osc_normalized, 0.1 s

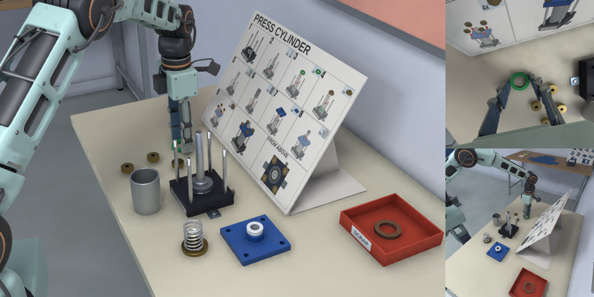R 384 502 825, 0 0 -100, 23 -97 0, 52. Base. Camera 256 -566 1474, 17 83 -54, 98 -21 -1

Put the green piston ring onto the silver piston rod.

[0.000, 0.000, 0.000, 0.000, 0.000, 0.000, 0.82, 0.000, 0.000, 0.000]
